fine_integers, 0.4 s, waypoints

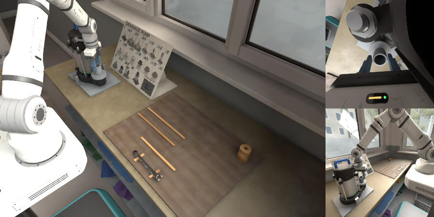R 488 380 130, 0 1 -100, 79 61 1, 46. Base. Camera 45 -650 809, 49 55 -68, 74 -67 -1
48762,37950,12973,-13783,-28221,-104,4590,0,0,0

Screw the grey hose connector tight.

48776,37958,12948,-12401,-28874,-100,4590,-8,2,0
